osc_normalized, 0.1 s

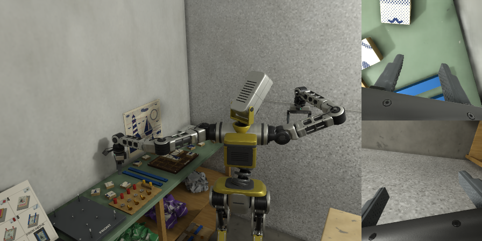R 313 -344 236, 0 0 -100, 0 100 0, 110. L -142 723 62, -7 10 -99, 83 56 0, 56. Base. Camera -1494 -64 920, 90 25 -35, 25 -97 -6

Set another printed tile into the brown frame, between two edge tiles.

[0.000, 0.000, 0.000, 0.000, 0.000, 0.000, -1.00, -0.133, 0.037, -0.007, 0.007, 0.011, 0.089, -0.02, 0.000, 0.000, 0.000]
